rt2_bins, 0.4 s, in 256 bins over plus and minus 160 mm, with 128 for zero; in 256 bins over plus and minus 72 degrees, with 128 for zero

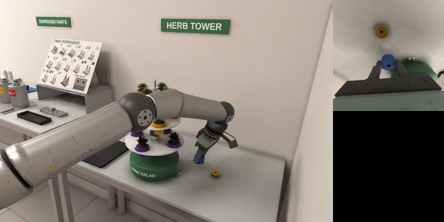R 715 -201 63, 4 34 -94, -99 13 0, 41. Base. Camera -58 -470 560, 82 45 -35, 49 -87 2

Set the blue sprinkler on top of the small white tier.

0 116 122 219 128 128 123 184 128 128 128
